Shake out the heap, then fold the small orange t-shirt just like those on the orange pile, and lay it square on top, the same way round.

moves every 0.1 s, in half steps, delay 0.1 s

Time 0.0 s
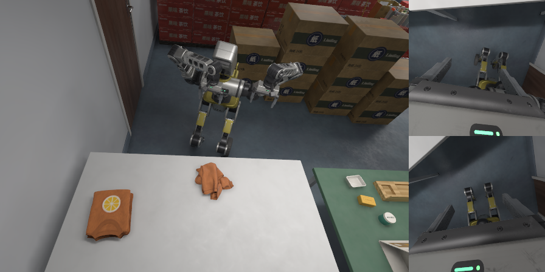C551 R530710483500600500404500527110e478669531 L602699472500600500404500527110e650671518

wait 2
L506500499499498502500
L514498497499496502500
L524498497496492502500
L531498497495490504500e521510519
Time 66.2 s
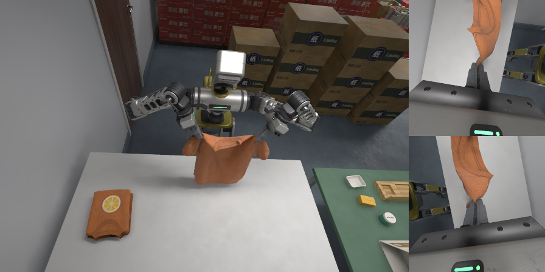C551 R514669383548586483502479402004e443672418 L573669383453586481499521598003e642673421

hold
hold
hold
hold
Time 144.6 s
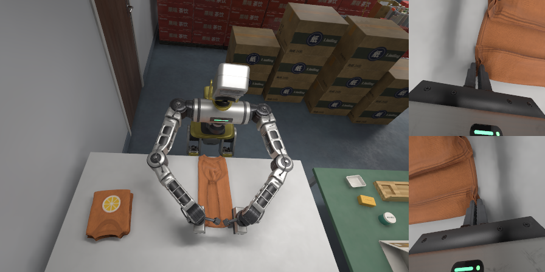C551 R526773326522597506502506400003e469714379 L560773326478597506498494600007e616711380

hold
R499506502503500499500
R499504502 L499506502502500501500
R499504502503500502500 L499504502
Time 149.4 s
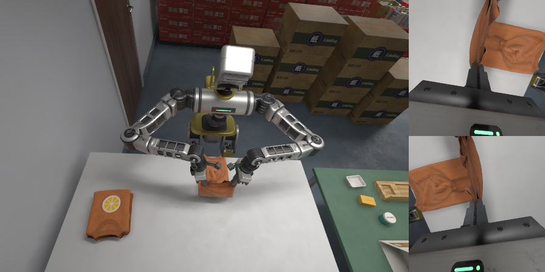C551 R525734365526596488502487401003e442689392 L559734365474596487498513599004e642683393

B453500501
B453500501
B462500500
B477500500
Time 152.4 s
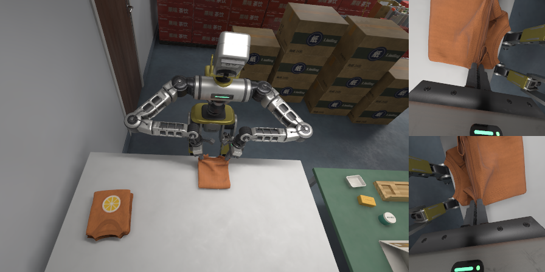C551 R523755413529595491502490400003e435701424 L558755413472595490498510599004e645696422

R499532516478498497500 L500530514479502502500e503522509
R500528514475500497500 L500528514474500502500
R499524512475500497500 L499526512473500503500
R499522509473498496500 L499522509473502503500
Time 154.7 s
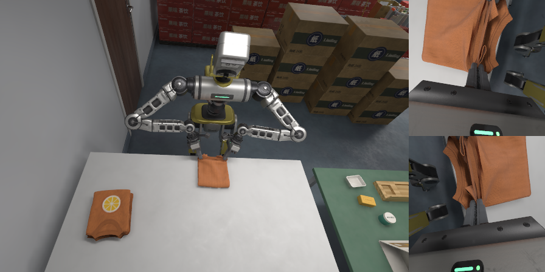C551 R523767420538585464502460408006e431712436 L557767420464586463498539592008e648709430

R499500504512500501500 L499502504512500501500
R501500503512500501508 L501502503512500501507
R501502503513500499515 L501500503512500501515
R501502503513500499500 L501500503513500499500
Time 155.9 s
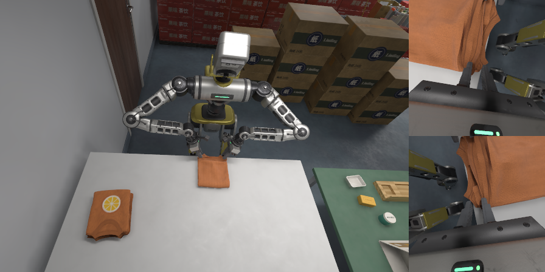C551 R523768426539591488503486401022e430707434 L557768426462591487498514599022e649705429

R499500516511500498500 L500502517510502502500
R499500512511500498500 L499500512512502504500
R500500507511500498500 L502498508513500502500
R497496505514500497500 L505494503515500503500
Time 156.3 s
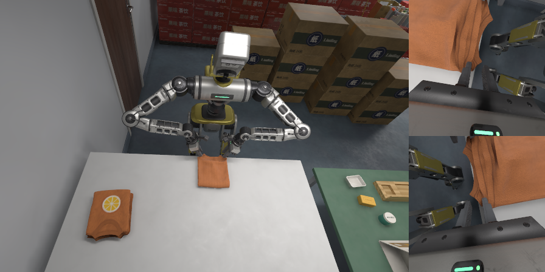C551 R522768429541591496502494400025e429706434 L557768429460591495498505600025e650704429

R492488502517500497505 L509490501517500504505
R487480501519500496500 L512480501517500504500
R483474500519500496500 L516472501519500504500
R480468501518500495500 L522470500519498504500
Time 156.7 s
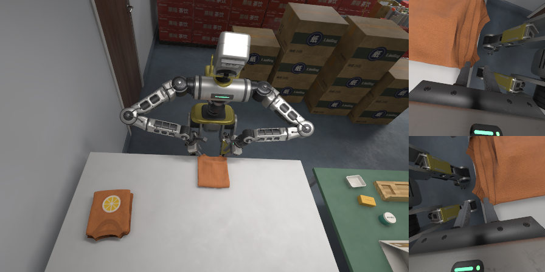C551 R520765429543590508502507400030e427703435 L559765429457590506498493600030e652700430

R478468500518500495505 L522468500518498505505
R482472502519500496500 L517472500518500505500
R486478500518502495500 L514478500517500504500
R493488500511500498500 L507488500510500502500
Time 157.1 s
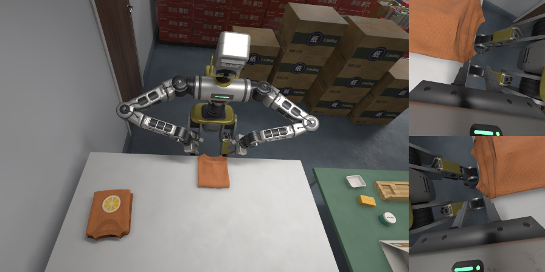C551 R516759429545587520502521402035e423697438 L563759429454587518498479598035e657694434

R497496501 L502496501
hold
R500500500
R501500498500500500503 L499500497500500500503
R503496482498500503500 L499496484499500497500
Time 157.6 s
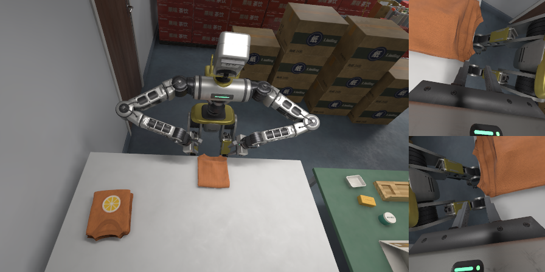C551 R515758429546586522503524403035e423696439 L564758429453586520498476597035e658693435

R502492465495500507500 L498492467497502493505
R504490452497500508500e518492467 L496488453497502491500
R506490446496498509504e522492462 L496490446495502489500
R507492441496498509500e525494461 L494490442494502491500
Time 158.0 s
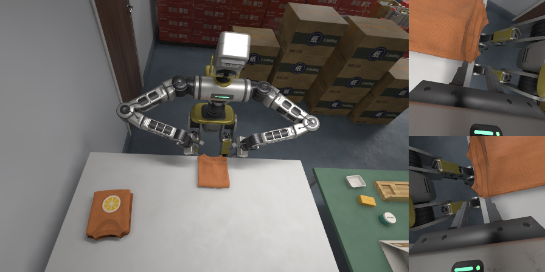C551 R516756423543588521502522402038e425696434 L564756423457588520498477597040e655692431

R507492437494498508500e526494462 L493492439496502492504
R507494437494500508500 L493494439496502492500
R506496439496500509500 L493496439496502492500e470488469
R508500440497498508500 L493500439496502492500e467490470
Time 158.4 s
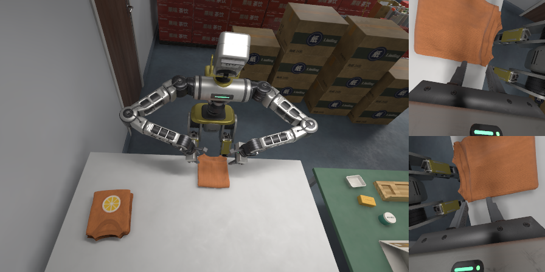C551 R518755409537591518502519402042e431694426 L562755410463591517498481598044e650690424

R509504441497498508503 L492506441497500491500e467492470
R509510438497500508500 L489510439498500492500
R510514436497500508500 L488512436497502493500
R511516435497498508500 L488516433497502493500
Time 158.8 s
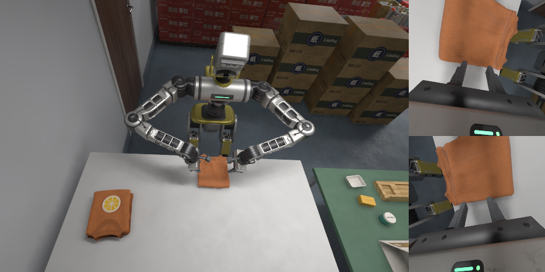C551 R520755396531594517501517401045e438695419 L561756397469594516498483598044e642689417

R512518438497498508500 L489520439497500493500
R511518442498500506500 L488520443497500493500
R510518451498500506500e539498476 L489518449497500493500
R509516460497500508500 L491514457497500493500
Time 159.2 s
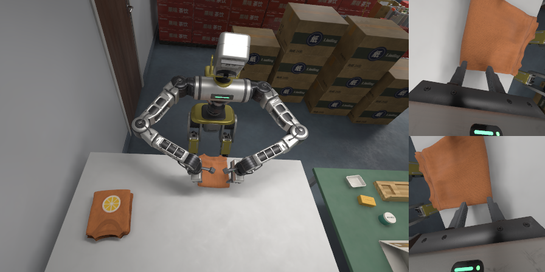C551 R522759383525595516502516401045e448696412 L558759384474595515498484599044e633691412

R507512469495498507500 L493512468497502493500
R503506482 L497508483499502494500
R499502494499500502500
L500500500
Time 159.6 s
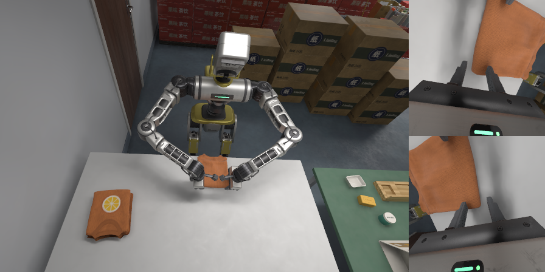C551 R524762376521597514502514401045e454696409 L557762377479597514498485599044e626691409

hold
L500502500
R500508500 L500508500
R502518501 L500516500
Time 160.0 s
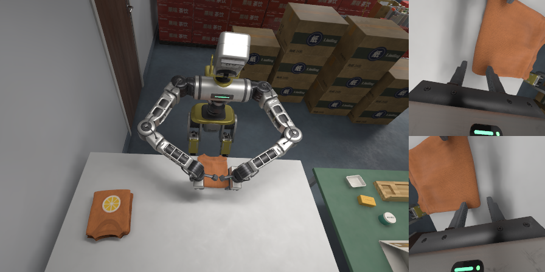C551 R524762376521597514502514401045e454696409 L557762377479597514498485599044e626691409

R501526503 L500524500498500499500
R501528503 L500528500
R502528504 L501528503
R503528502 L501528503499498502500e497508501
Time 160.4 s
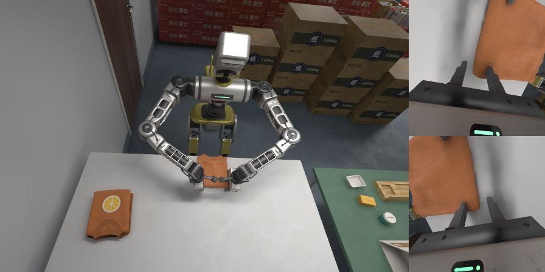C551 R524767376521597514502514401045e454698409 L557767377479597513498486599044e625694409

R502524501499500502500 L500524500
R499518502 L500518500
hold
R500504500
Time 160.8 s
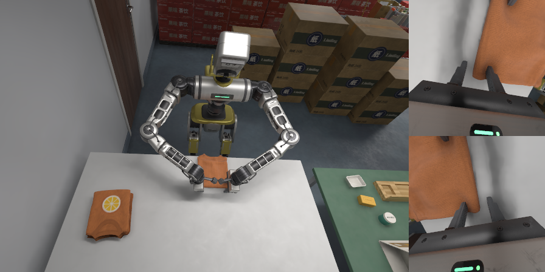C551 R524772377520597514502514401045e456700409 L557772377479597513497486599044e625696409

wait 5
R500502500
hold
hold
L500502500
hold
hold
R500502500
L500502500
hold
R500502500500500500494 L499502502500500500494
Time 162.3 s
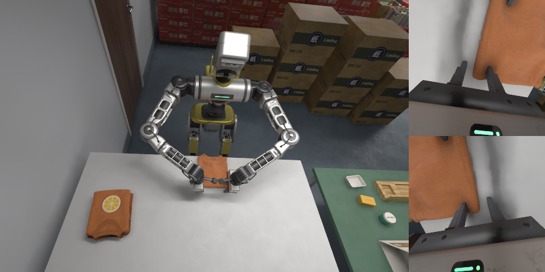C551 R524772377520597514502514401045e456701409 L557772377479597513497486599044e625696409

R501502503 L499502504
R501502506500500500489 L499502504498500499490
R500502507 L502502504
R499502504500500500494 L502502504500500500495
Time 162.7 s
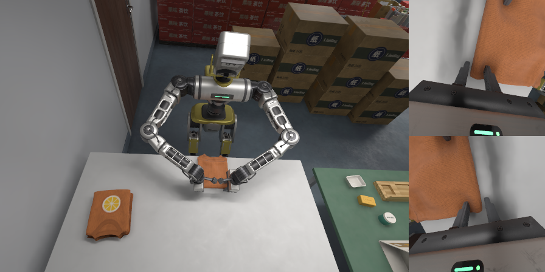C551 R524772378520597514502514401034e455701409 L557772378479597513497487599033e625696409

R499502504 L501502506
R499502504500500500494 L499502504500500500493
R500504507 L498502506
R501504506500500500494 L501504506500500500494
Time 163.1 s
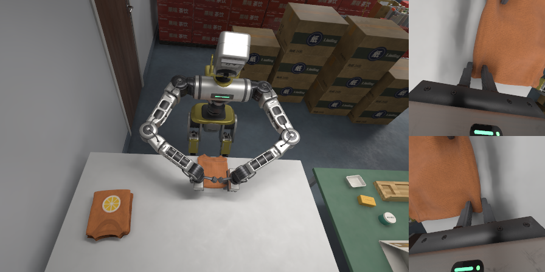C551 R524772379520597514502514401022e455701410 L557772379479597513498487599022e626696409

R500502507 L501504506
R499502504500500500493 L501504506500500500494
R499504504 L500502507
R500504507500500500495 L502504508500500500495
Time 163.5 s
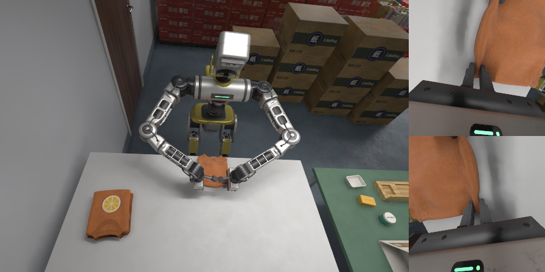C551 R524772380521597514502513401012e454701410 L557772380479597512498487599013e626696410

R500504507 L501504506
R500504507 L501504506501500498495
R498504506 L501502506501500498495
L503504507
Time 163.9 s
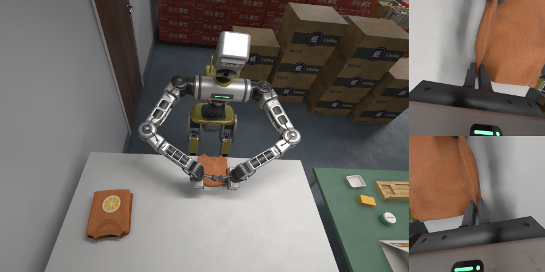C551 R524772381521597513502513401008e454701410 L557772381479597512498487599009e627695410

L502504504
hold
hold
R499502502502500501500
L502502501502500501500
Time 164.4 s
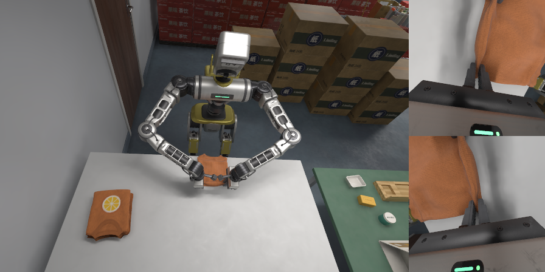C551 R524772381521597513502513401008e453701411 L557772382479597512498487599008e627695410

R499500502502498501500
R499498502 L502500501503500499500
R500494500 L502494501
R500486500503500499500 L502486501503500499500
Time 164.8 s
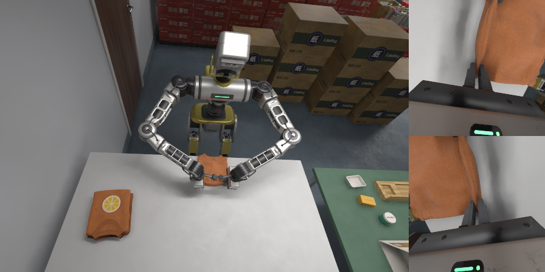C551 R524772382520597514502514401008e453701410 L557771382479597513498486599008e627695410

R499476502 L502478501503500499500
R499468502503500499500 L501468503503500499500
R498460503 L501462503
R499456504502500501500 L502460504503500499500
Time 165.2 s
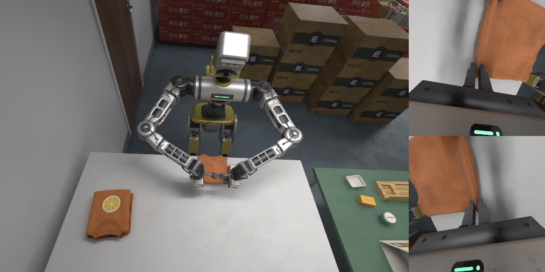C551 R524766382521597516502516401008e453699410 L557766382479597515498484599008e628693410

R499458504503500502500 L501458506
R499458504 L501458506503500499500
R500456507498500499500 L500458507500500500500
R499456509496500499500 L500458510496500499500
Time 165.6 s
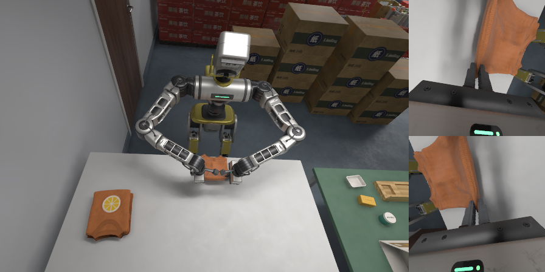C551 R524757383520596517502517402008e451695410 L557757383479596516498483598008e630689410

R499456512494500501500 L500456514493500500500e512472504
R500454514493500500500 L500454514494500501500e512468504
R500452514493500500500e485472504 L500452514494500501500
R500454514496500499500 L500452514493500500500
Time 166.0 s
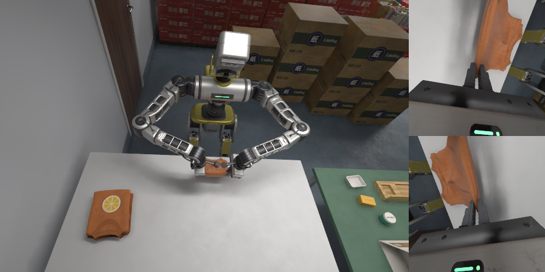C551 R523747386520597512502512401008e448690411 L557747386479597512498488599008e632683411

R500454510496500499500 L500452510493500500500
R500456507493500500500 L501456506493500500500
R501456503490500500500 L501456503493500500500
R501456503490500500500 L501456503491500499500
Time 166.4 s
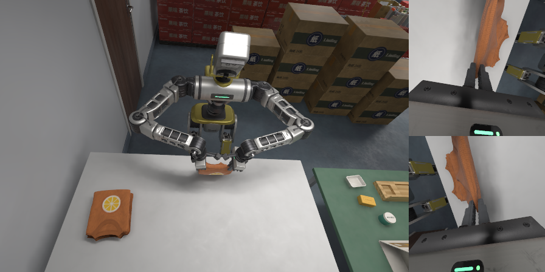C551 R524737388520598507502507400008e446685412 L557737388479598506498494600008e635678412

R500458500490500500500 L500458500488500499500
R500458500488500499500 L500458500488500499500
R500458500488500499500 L500460500488502499500
R500460500488500499500 L500462500488500499500
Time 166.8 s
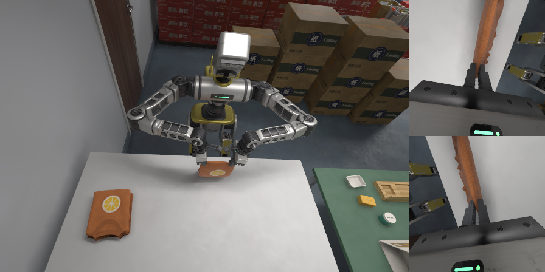C551 R524728388521598499502499400008e445681412 L557728388480598498498502600008e636673413

R500462500488500499500 L500462500487500501500e504472508
R500464500489498502500 L500462500490500500500
R499462497490500500500e498474503 L499462497490500500500
R501462496491500499500 L499462494490500500500
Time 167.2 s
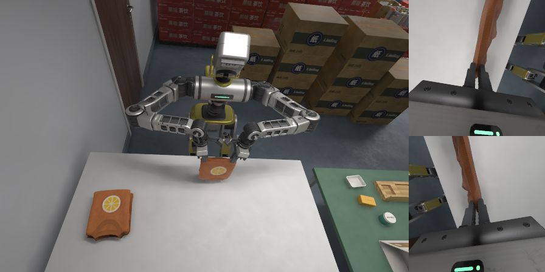C551 R524719388520597491503490401008e444677413 L557719388480597490498510599008e637668415

R500462493490500500500 L500462493490500500500
R500462490490500500500 L501462491491500499500
R501466488490500500500 L501464488491500499500
R501468488491500499500 L499468487490500500500
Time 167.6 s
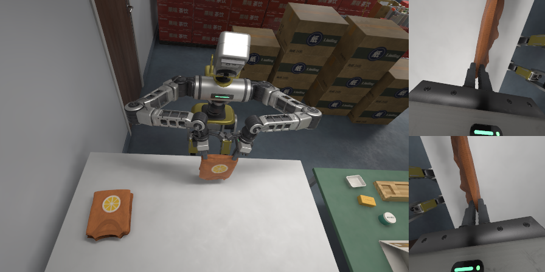C551 R524711386521596484502483402008e444672414 L557711386480596483498517599008e638664416

R500474490491500499500 L500474490490500500500
R498480492492500502500 L501480491490500500500
R501490496494500501500 L501490496
hold
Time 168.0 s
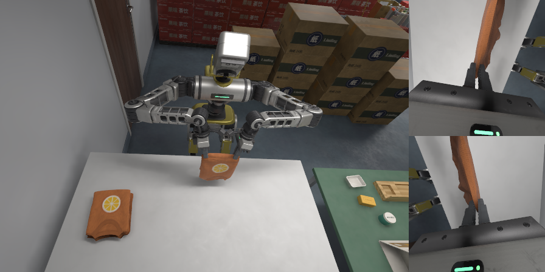C551 R524706384521595477502476403008e444669414 L557706384480595476498524597008e638661417

R500500500
hold
hold
hold
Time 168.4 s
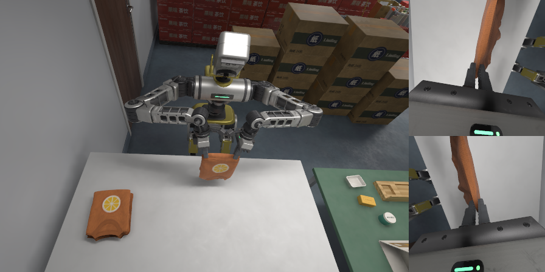C551 R524706384521595477502476403008e444669414 L557706384480595476498524597008e638661417

hold
hold
hold
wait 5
R499506526507500500500 L500504524506500499500
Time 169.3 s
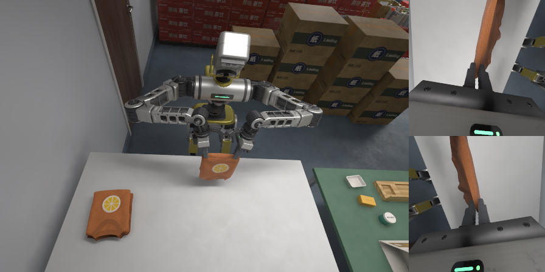C551 R524706384521595477502476403008e444669414 L557706384480595476498524597008e638661417

R498512552513500499500 L499510550513500499500
R499516568514500500500 L499516568514500500500
R499518572516500501500e491500506 L499518572516500501500e510500507
R499520572517500500500e493502507 L499522572517500500500
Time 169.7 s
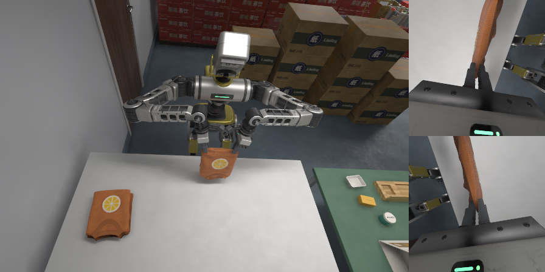C551 R523708395521597486502485401008e443670415 L557708395480597484498515599008e639662417

R499522568517500500500e491504506 L499522568517500500500
R498522555517500500500e496510502 L499522558517500500500
R499522543516500501500 L499522543516500501500
R498522530514500500500 L499524529514500500500
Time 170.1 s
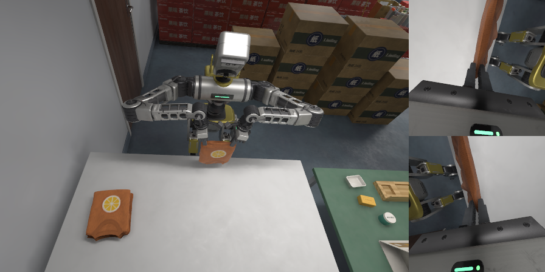C551 R523713408521598498502497400008e441671416 L557713409479598496498503600008e640662418

R501522520512500501500 L501522520510500500500
R501522513510500500500 L501522513510500500500
R500524507510500500500 L501524506510500500500
R499528494507500500500 L500526493509500501500
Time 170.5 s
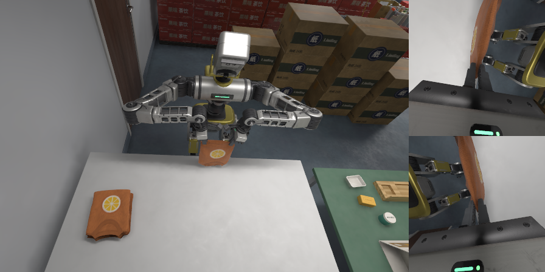C551 R523718413521598506502506400008e441674415 L557718413479598505498495600008e640666417

R499530480507500500500 L500530483507500500500
R501532467507500500500 L500532468506500499500
R500534458506500499500 L501534457506500499500
R500536454504500501500 L501536452507500500500
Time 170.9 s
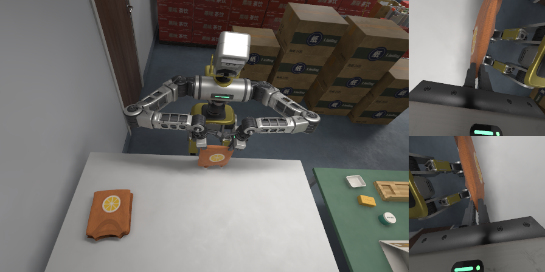C551 R523725408520597512502511401008e441679415 L557725408479597510498490599008e639670416

R501538452504500501500 L500538454
R500540454504500501500 L501540457504500501500
R500542458506500499500 L501542457504500501500
R500544458 L501544457504500501500e487520491
